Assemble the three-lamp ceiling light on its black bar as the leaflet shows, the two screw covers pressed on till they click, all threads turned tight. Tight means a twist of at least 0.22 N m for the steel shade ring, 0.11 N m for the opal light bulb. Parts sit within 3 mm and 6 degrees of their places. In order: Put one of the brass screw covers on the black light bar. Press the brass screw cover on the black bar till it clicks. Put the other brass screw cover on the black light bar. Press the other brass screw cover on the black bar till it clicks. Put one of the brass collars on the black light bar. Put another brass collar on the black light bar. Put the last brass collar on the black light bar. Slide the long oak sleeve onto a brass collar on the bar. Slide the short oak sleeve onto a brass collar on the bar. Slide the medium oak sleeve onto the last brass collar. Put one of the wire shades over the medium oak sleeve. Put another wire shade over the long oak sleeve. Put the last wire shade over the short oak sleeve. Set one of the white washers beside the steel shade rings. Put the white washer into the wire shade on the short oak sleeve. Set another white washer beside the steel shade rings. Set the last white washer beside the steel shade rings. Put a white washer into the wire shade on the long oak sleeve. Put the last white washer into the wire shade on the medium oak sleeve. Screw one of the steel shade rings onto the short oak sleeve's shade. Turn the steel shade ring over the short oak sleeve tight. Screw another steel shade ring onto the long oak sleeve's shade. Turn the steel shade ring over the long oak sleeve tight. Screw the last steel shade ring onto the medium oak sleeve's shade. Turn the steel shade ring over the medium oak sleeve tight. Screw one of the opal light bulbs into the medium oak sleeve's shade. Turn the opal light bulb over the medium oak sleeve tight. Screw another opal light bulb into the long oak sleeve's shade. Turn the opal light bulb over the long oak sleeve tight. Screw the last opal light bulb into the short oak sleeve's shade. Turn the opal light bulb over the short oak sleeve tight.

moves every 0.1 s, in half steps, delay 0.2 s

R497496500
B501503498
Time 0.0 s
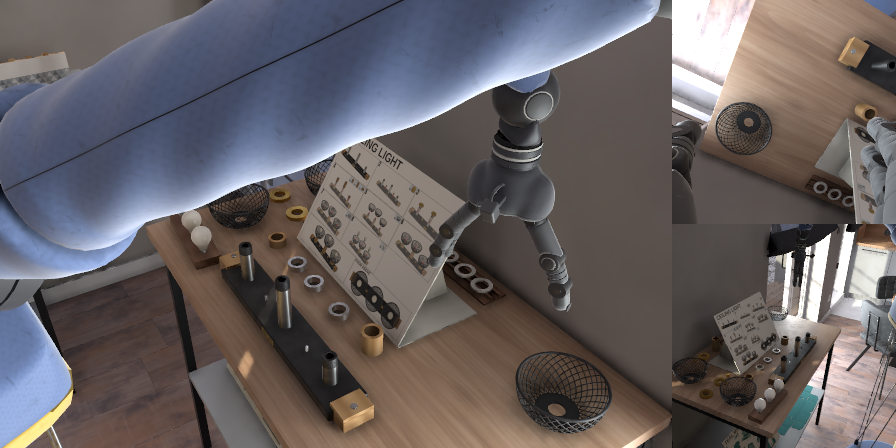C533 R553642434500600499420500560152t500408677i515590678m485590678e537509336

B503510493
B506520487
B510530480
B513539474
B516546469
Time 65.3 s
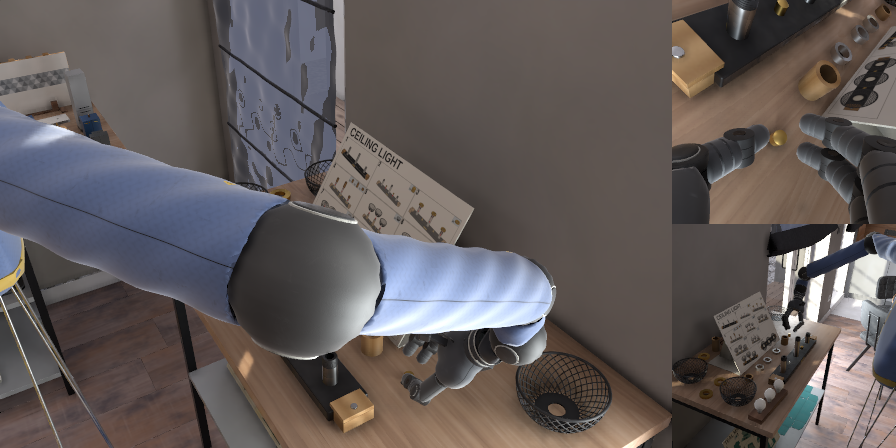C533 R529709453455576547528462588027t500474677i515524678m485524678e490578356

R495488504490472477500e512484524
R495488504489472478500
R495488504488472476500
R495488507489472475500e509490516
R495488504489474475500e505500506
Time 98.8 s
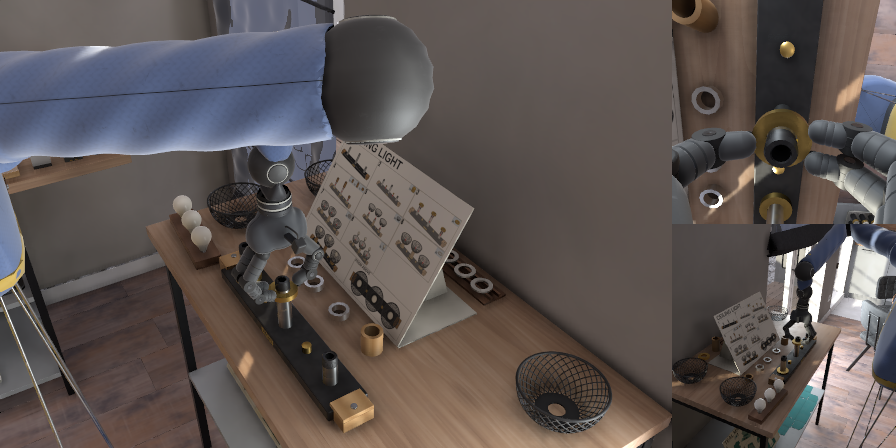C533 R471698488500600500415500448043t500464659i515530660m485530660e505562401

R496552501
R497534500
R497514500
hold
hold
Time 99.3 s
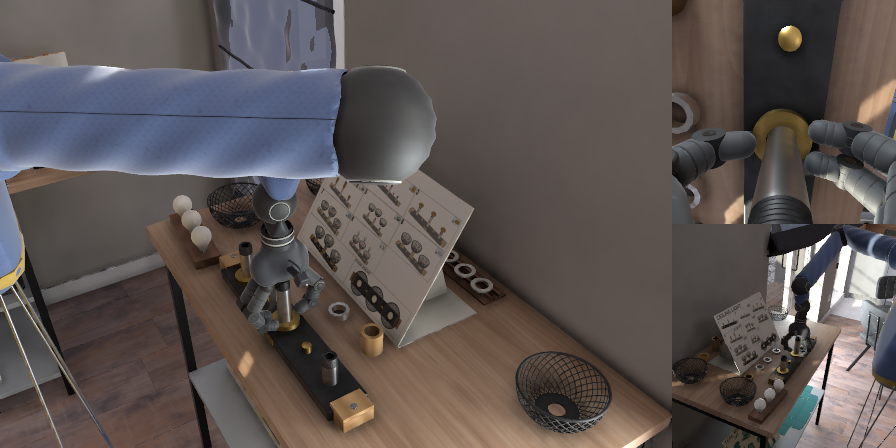C533 R470713488500600500415500448043t500465659i515530660m485530660e506571403

Rt500506497i500496499m500496499
Rt500502499i500499500m500499500
Rt500499501i500501500m500501500
Rt500498504i500502500m500502500
Rt500497506i500504500m500504500
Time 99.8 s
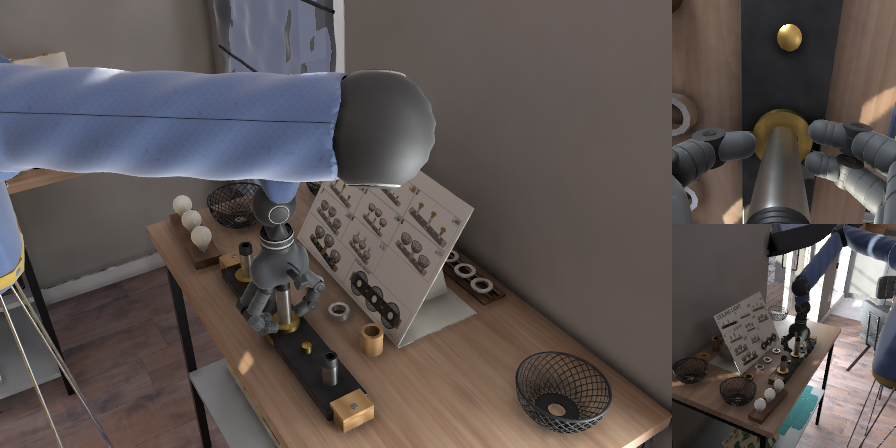C533 R470713488500600500415500448043t500465659i515530661m485530661e506571403

Rt500499502i500506503m500506503
Rt500500499
hold
hold
hold
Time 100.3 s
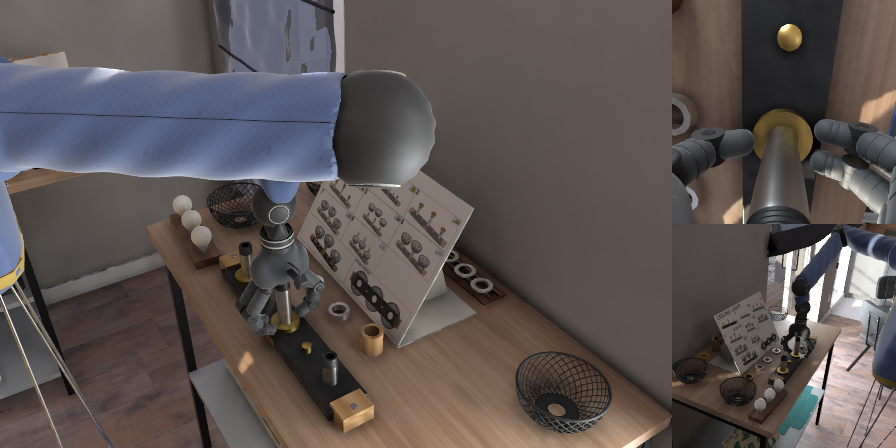C533 R470713488500600500415500448051t500463662i515536663m485536663e506571403

R497494500
R499472498
R500446497t500499500e496460483
R502420496
R503402497t500498503i500503504m500503504
R501396507498504501500t500498503
R498398523498508501500t500498503e490438501
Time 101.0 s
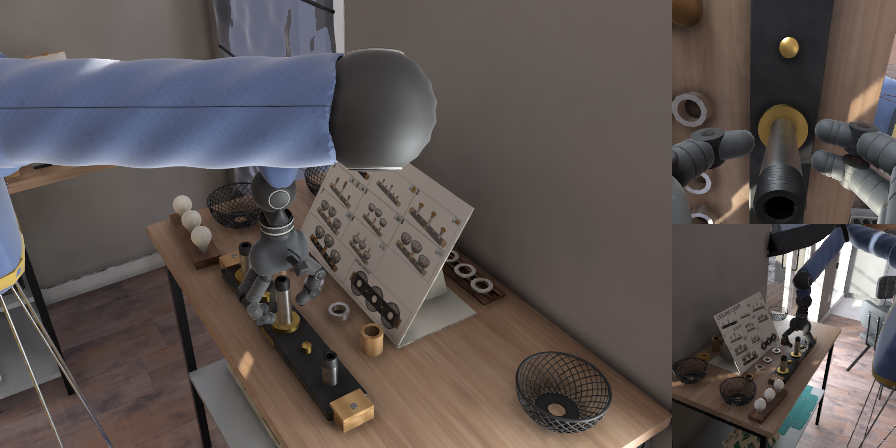C533 R471699487500600501415501448052t500462662i515536664m485536663e504560398

R492412552498514501500e496442538
R483430578498522501500e502456567
R476458597498526501500e506474595
R472482606500526500500
R471496604500524500500
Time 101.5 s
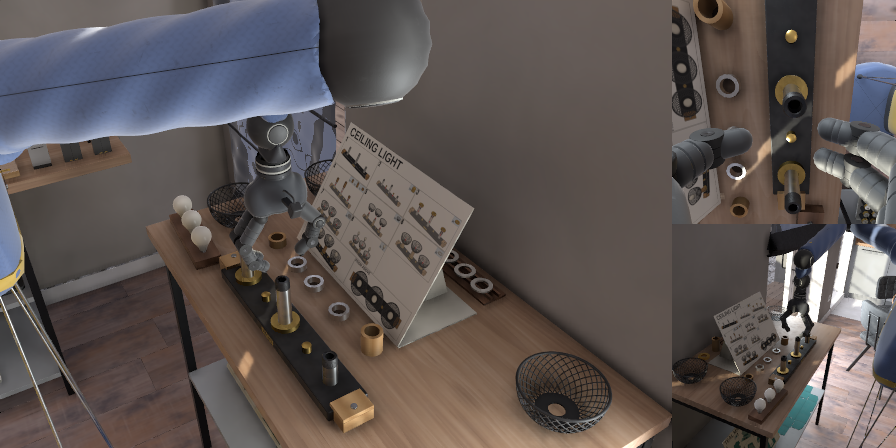C533 R470677500500600501408500460057t500460665i515539667m485539667e504546412

R471500604500526500500
R471500604503526500500e495508602
R471500604503524500500
R470498606503524500500
R470500606502526499500
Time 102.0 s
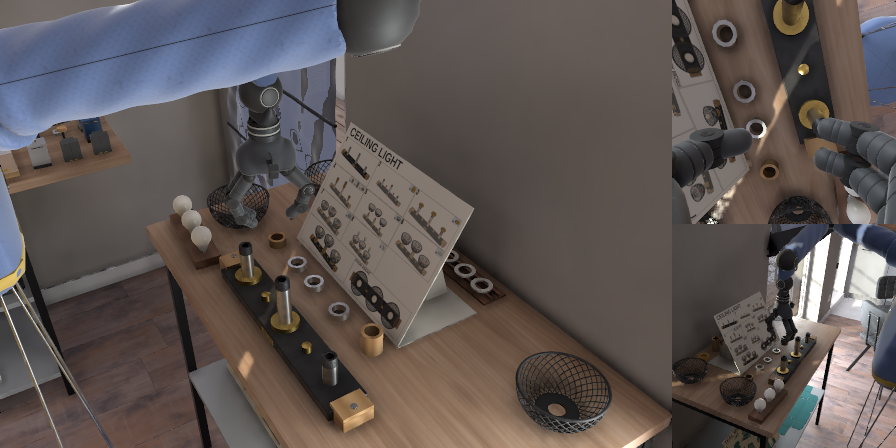C533 R463676529500600500401500484057t500460665i515539667m485539667e503547442

R475502606502526499500e480512596
R478504606502524499500
R488504605503524500500
R499508606503526500500
R517512602503526497500
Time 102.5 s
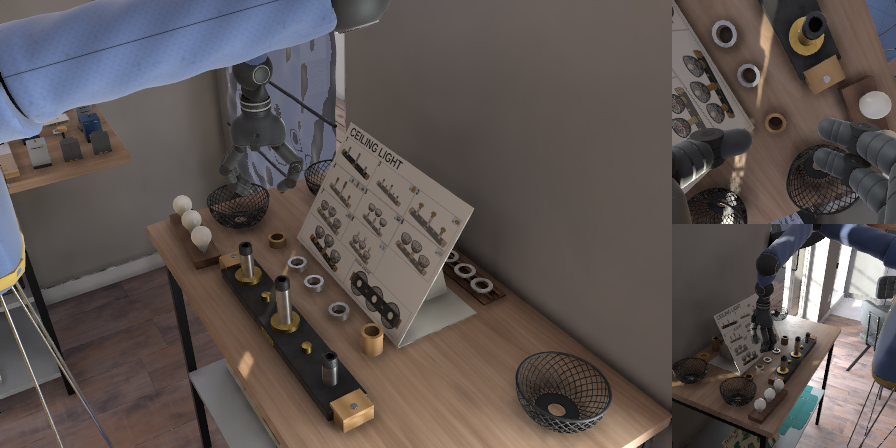C533 R457678562500600501401499511057t500460665i515539667m485539667e497552470

R528518600503524497500e474526570
R540520595502524499500e472524566
R550522589502526499500
R556522584503526497500
R561522580503524497500
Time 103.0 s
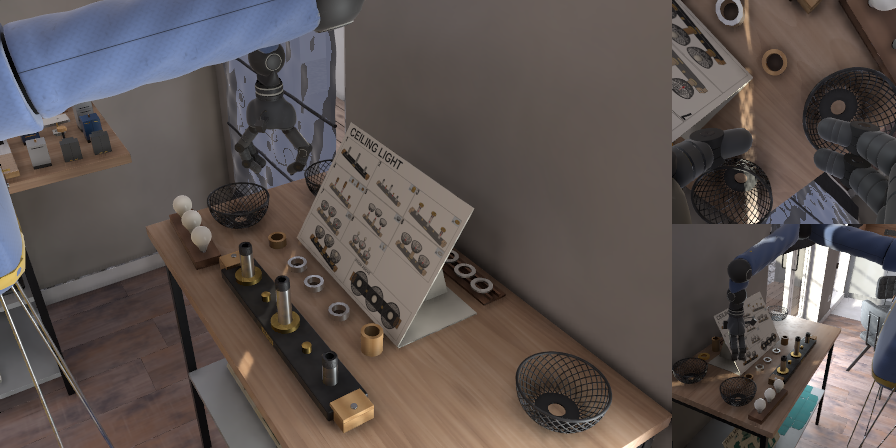C533 R464682587500600500405500532057t500460665i515539667m485539667e490559490

R564524577503524497500
R570526575503524497500e463534561
R579526564503516497500
R587526552502510496500
R597524527
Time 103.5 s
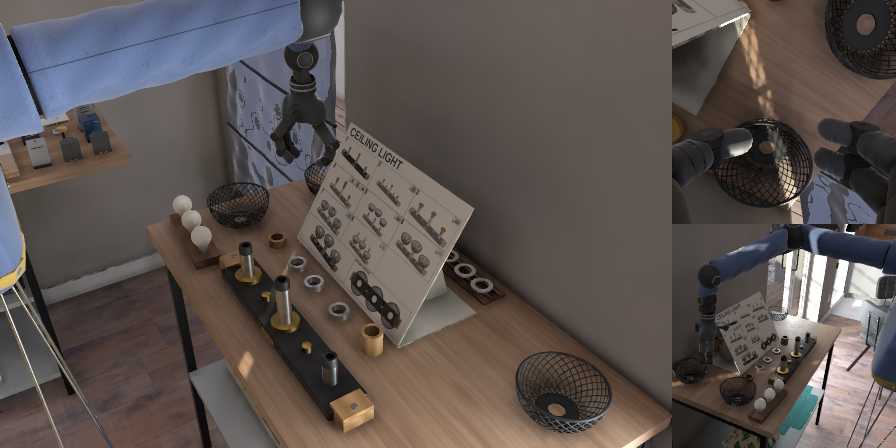C533 R482690608500600501415499553057t500460665i515539667m485539667e481568506

R602524505
R599522480
R589518465
R574516454
R552512453
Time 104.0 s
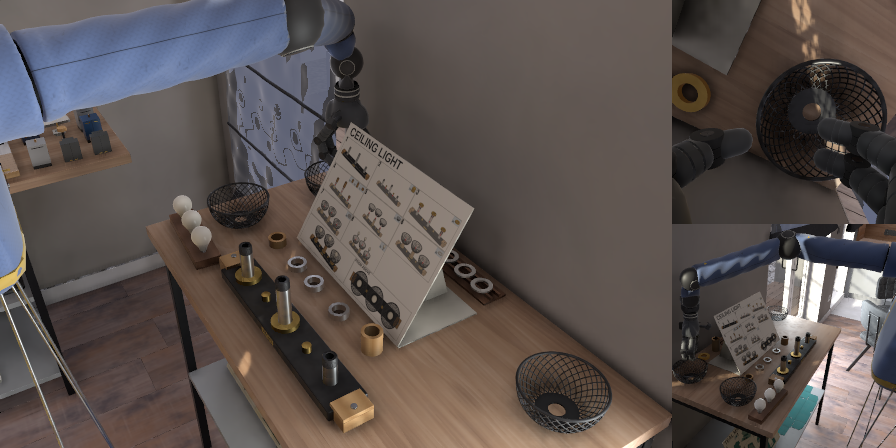C533 R508697611500600501417500556057t500460665i515539667m485539667e478575510

R539512448e528502462
R532512446502500499500e528502460
R534514444
R539514450
R531524460
